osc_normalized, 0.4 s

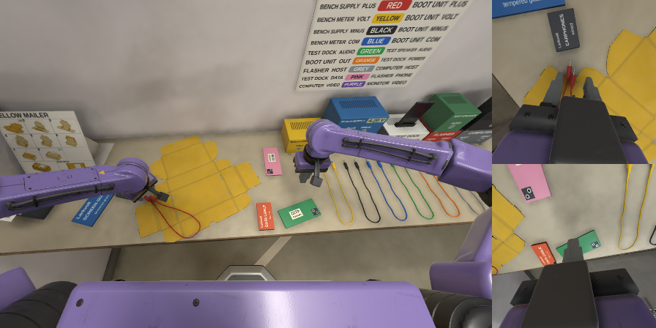R 443 -196 123, 0 0 -100, 2 -100 0, 0. L 417 366 65, 21 30 -93, 82 -57 1, 42. Base. Head 0 56. Camera 121 1 686, 56 0 -83, 0 -100 0

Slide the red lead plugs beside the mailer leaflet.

[0.000, 0.000, 0.000, 0.000, 0.000, 0.000, 0.99, 0.000, 0.008, -0.001, 0.000, 0.000, 0.000, 0.11, 0.000, 0.000, 0.000, 0.000, 0.000]
